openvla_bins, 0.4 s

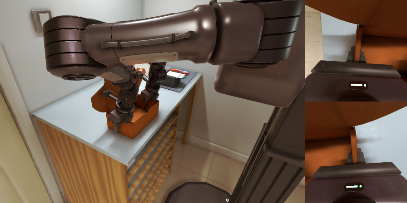R -46 25 913, -33 71 62, 51 -42 75, 9. L -154 117 751, -32 72 62, 51 -42 75, 9. Base. Camera 513, 4 -86 -51

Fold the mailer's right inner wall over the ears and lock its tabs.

128 117 122 128 128 128 16 127 116 122 128 128 128 15 128 128 128
